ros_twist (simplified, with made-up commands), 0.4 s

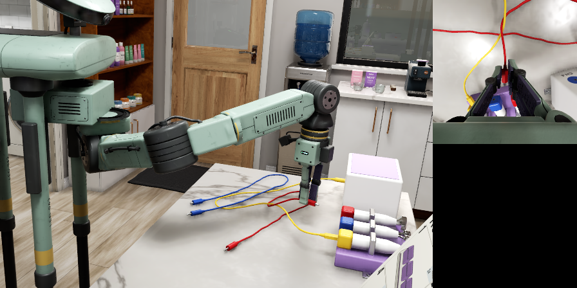R 752 -115 943, -1 1 -100, 54 84 0, 11. Base. Camera 563 -1157 1375, -3 96 -29, 100 5 5

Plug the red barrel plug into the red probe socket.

twist: {linear: {x: 0.072, y: -0.009, z: -0.034}, angular: {x: 0.00, y: 0.01, z: 0.66}}
gripper: {position: 0.000}
cmd_vel: {linear: {x: 0.000, y: 0.000}, angular: {z: 0.000}}
